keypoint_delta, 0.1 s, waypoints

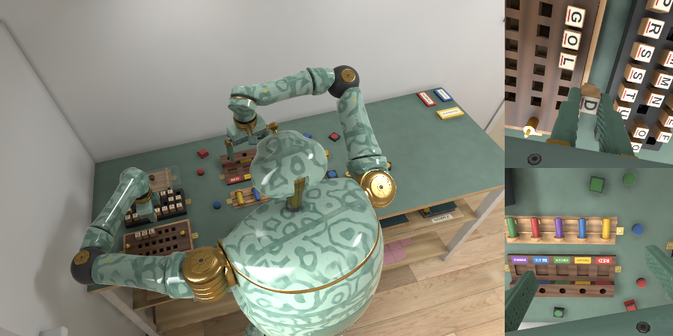R -64 820 742, 0 100 0, -89 0 -46, 110. L -425 1040 650, -2 100 1, -23 -1 97, 18. Base. Camera 1140, -5 77 63, 100 6 0

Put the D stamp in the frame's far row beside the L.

R500500500500499500500500500 L508506477506500490503499504 B500500500
